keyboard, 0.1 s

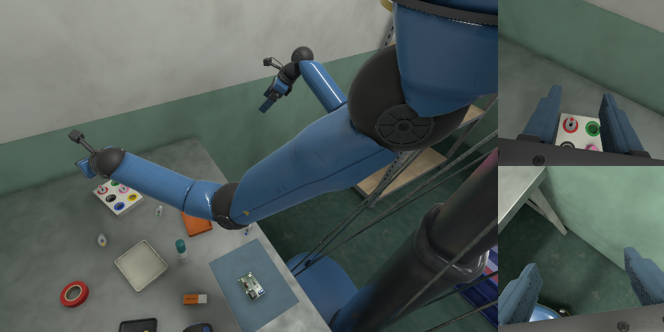R 94 589 933, -48 87 13, 21 -3 98, 94. L -447 590 573, -66 53 54, 63 0 78, 44. Base. Camera 780, 3 72 70, 100 -5 0

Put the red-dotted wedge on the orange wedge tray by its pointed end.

R> f10 L> f9
